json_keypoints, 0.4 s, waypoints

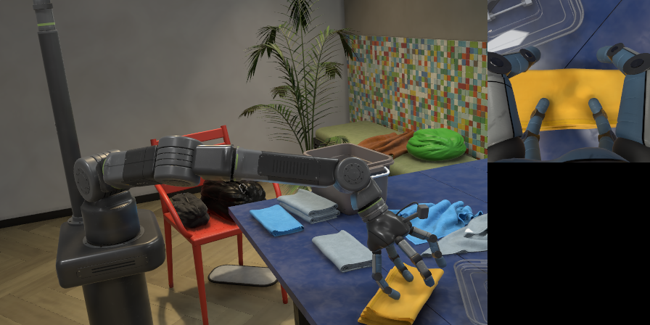R 614 -512 825, 36 -43 -83, -92 -1 -40, 99, tips 0 -58 147, 58 0 147, 0 58 147, -57 0 147. Camera 44 -1432 1400, 23 93 -27, 96 -26 -10
{"arm": {"points": [570.7, -460.7, 924.8, 668.7, -511.6, 848.9, 559.1, -512.3, 801.6], "thumb": [0.0, -57.9, 146.7], "index": [57.5, 0.2, 146.8], "middle": [0.1, 57.6, 146.6], "ring": [-57.3, 0.3, 146.8]}}

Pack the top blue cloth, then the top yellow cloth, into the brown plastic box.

{"arm": {"points": [570.9, -460.7, 912.0, 669.1, -511.6, 836.1, 558.9, -512.3, 788.7], "thumb": [0.0, -58.1, 146.7], "index": [57.9, 0.2, 146.8], "middle": [0.1, 58.0, 146.6], "ring": [-57.7, 0.3, 146.8]}}
